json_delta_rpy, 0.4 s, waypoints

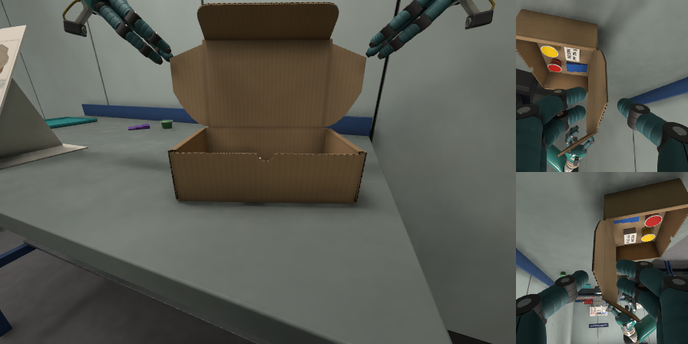R 627 -174 215, 10 71 -70, -99 14 0, 30, tips 0 -23 144, 12 23 146, -12 24 146. L 622 205 209, 12 -70 -71, 98 18 -1, 34, tips 0 26 146, 12 -26 146, -12 -26 147. Base. Head 4 22. Camera 197 6 155, 92 6 -38, 6 -100 0

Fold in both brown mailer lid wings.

{"right": {"position": {"x": 9.1, "y": 25.4, "z": -25.3}, "rotation": {"roll": -0.4, "pitch": -0.1, "yaw": 0.2}, "grip": 0.19, "thumb": {"thumb_x": 0.0, "thumb_y": 1.3, "thumb_z": 1.3}, "index": {"index_x": 0.0, "index_y": -3.7, "index_z": 0.0}, "middle": {"middle_x": 0.0, "middle_y": -3.8, "middle_z": -0.2}}, "left": {"position": {"x": 6.7, "y": -22.1, "z": -22.9}, "rotation": {"roll": 0.1, "pitch": -0.2, "yaw": 0.2}, "grip": 0.18, "thumb": {"thumb_x": 0.0, "thumb_y": -6.3, "thumb_z": -0.4}, "index": {"index_x": 0.0, "index_y": 6.0, "index_z": -0.2}, "middle": {"middle_x": 0.0, "middle_y": 6.3, "middle_z": -0.2}}, "head": {"pan": -0.1, "tilt": -0.1}}
